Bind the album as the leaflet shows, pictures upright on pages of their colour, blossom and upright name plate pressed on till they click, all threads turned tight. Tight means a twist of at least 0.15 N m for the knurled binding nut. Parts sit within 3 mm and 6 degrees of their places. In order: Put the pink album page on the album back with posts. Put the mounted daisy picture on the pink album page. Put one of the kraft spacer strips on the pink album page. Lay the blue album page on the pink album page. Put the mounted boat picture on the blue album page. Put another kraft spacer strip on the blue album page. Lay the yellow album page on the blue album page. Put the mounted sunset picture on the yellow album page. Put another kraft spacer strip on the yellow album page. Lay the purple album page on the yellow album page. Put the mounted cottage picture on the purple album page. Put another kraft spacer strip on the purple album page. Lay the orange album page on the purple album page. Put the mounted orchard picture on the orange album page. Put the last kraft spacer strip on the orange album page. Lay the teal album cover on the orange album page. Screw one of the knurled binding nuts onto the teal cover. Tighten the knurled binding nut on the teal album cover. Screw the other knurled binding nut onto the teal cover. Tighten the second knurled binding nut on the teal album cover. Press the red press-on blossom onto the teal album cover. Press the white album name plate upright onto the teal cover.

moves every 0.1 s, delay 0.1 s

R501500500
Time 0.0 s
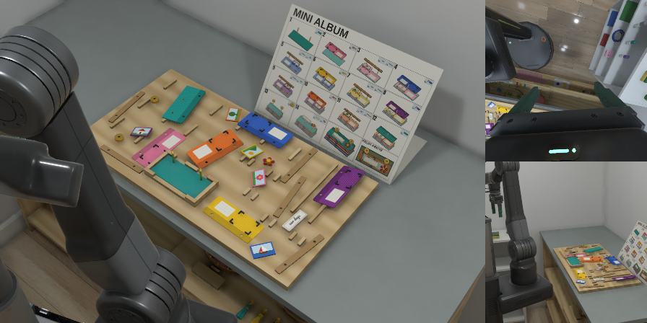C547 R357706431500600500407500535110e436622390

R501502500
R501508500e500509500
R502516500e500518500
R502523500e500523500
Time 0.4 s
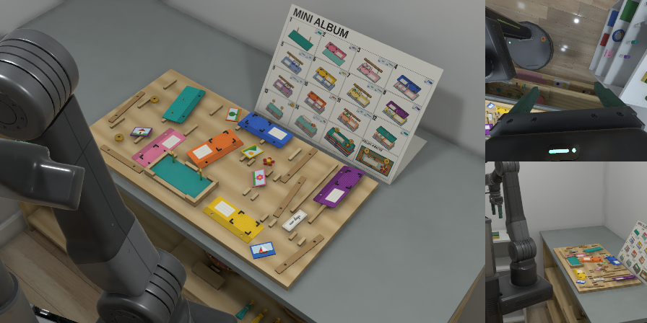C547 R357710431500600500407500535110e436625390

R501527500e498522501
R501525500e498521501
R501520500e500520500
R501518500e501520500
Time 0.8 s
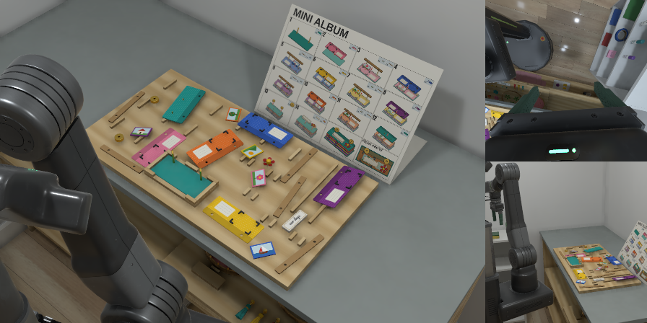C547 R357720431500600500407500535110e435632390

R501518500e501520500
R501513500e502520500
hold
hold
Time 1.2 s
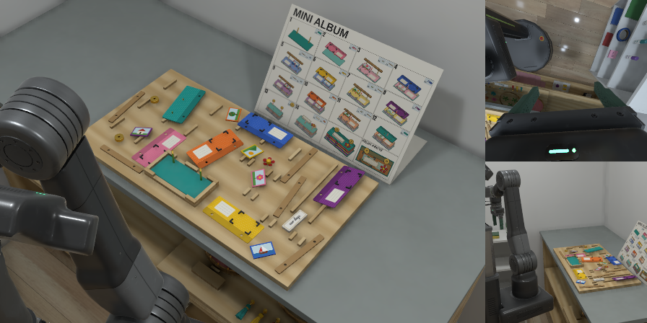C547 R357726431500600500407500535110e436641390

hold
hold
hold
R504500503500500500460
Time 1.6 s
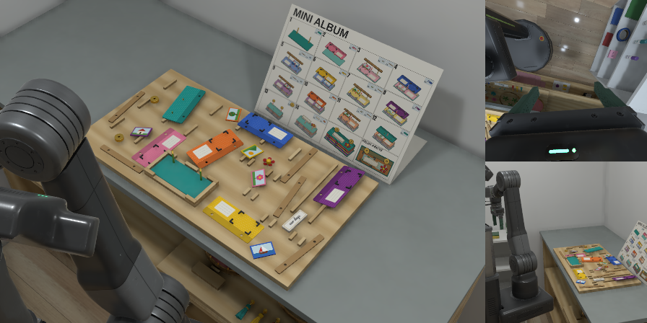C547 R357726431500600500407500535110e436642390

R509500508500501500460
R519500518500502500460
R529501529500503500466
R537504538500504500500
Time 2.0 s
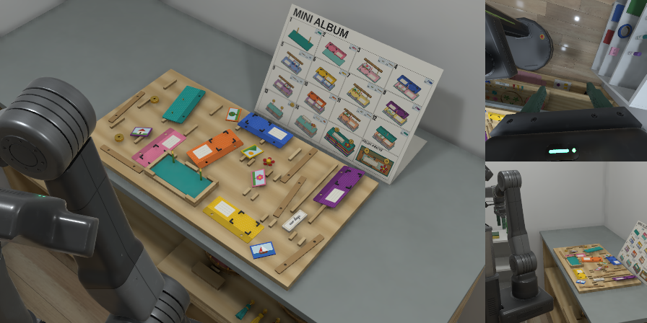C547 R364726439500600500407500538069e439641391

R542509543500504500500
R545516545500504500500
R545522545501505500500
R545525545501505500500
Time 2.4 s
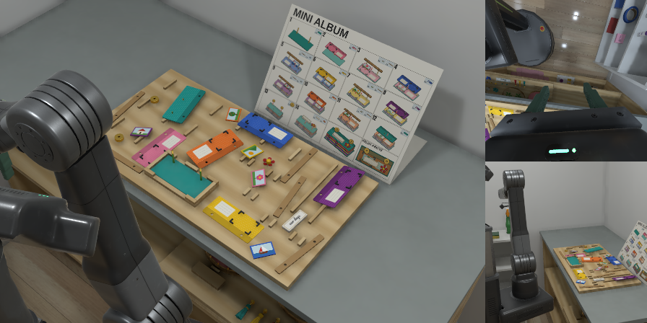C547 R380731455500600499410500543068e442641393

R545526545501504500500
R545526546500504499500
R545526546500505499500
R545526546501505500500
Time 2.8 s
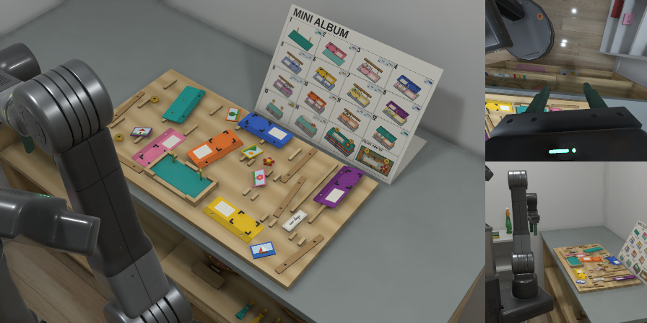C547 R399742474500600499413500549068e441642401

R545526545501504500500
R545526545501504499500
R545526545501505499500
R545526545501505499500
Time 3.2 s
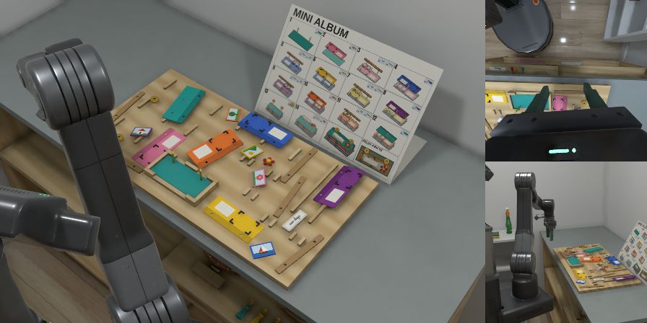C547 R418754493500600499416500555068e440646416

R544526546501504500500
R544526546501504500500
R544526545501505499500
R543526543501504499500
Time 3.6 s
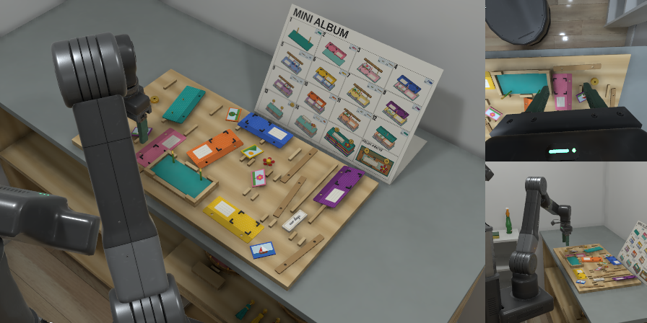C547 R439766515500600500421500561068e443656438

R539525539501504500500
R529523528
R518519517500502500500
R508512508
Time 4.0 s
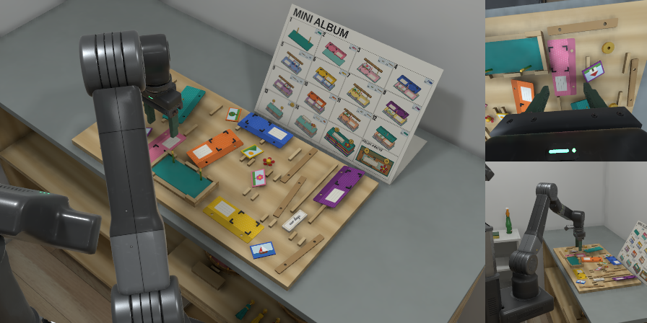C547 R452776528499600499424500564068e447664452

R502506503
R500502499501500499500
hold
hold
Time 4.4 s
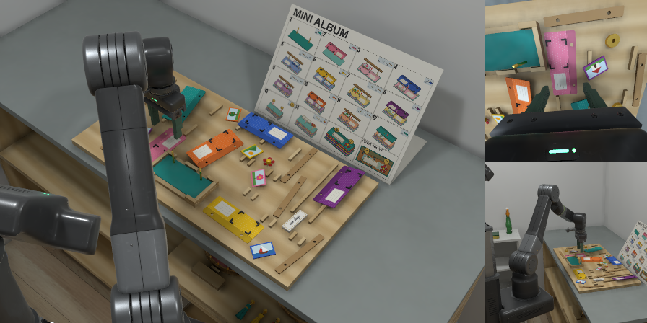C547 R452778529500600500424500565068e447666453

hold
hold
hold
R501498498
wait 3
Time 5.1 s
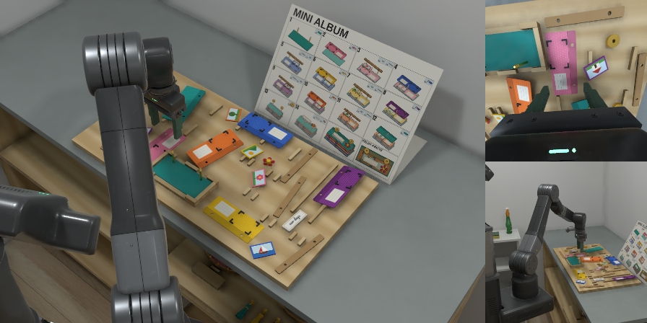C547 R452778528500600500424500565068e447665453

R501502499
R501505498
R502508497
R502510497
R501512498
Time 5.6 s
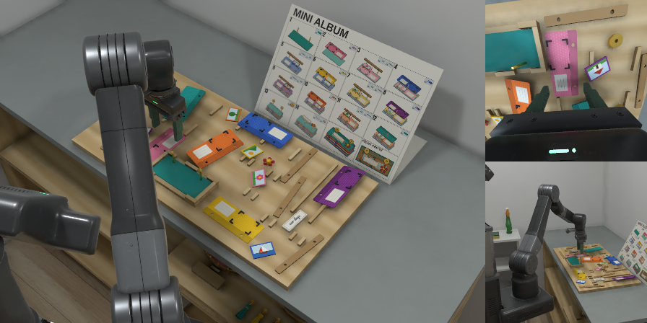C547 R453781528500600500424500565068e447666454

R500513499
R500511499
R501508499
hold
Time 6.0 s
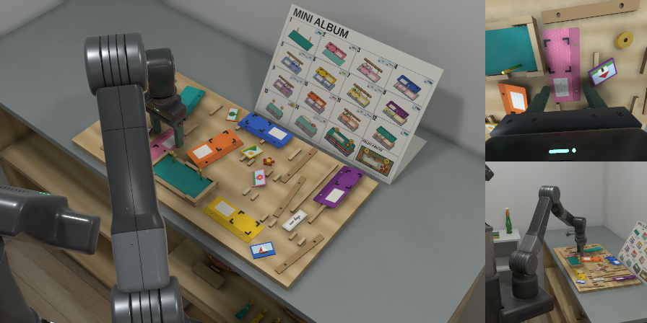C547 R453786528500600500424500565068e447668456

hold
R500500498500500500485
hold
hold
R501500499
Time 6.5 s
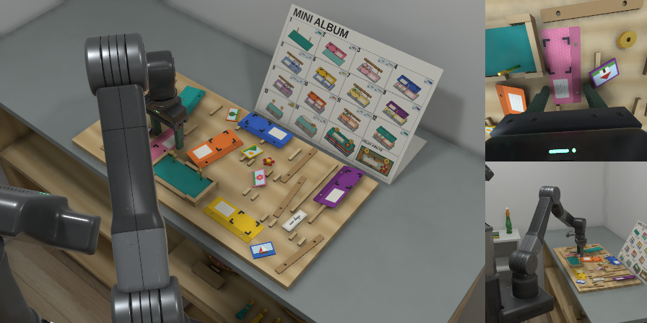C547 R453787528500600500424500565060e447669456

R501500499
hold
R500500499501501500492
hold
R500500499500500500500
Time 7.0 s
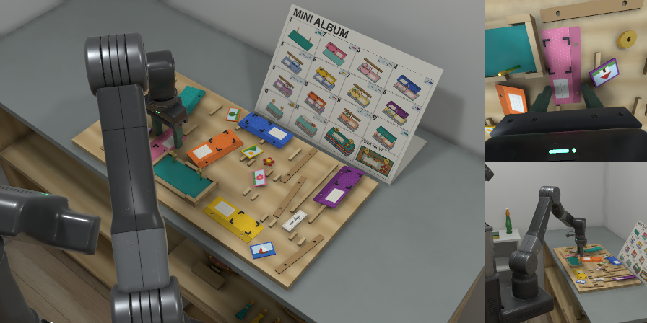C547 R453787528500600500424500565059e447668456

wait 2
R501494499
R500486499
R500472499
R501463497500502500500
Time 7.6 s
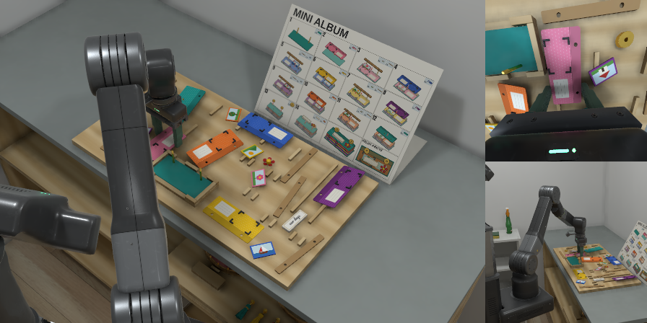C547 R453783528500600500424500565059e447666454

R504465491500509500500
R508475483500518501500
R512487472500531501500
R516495464500541500500
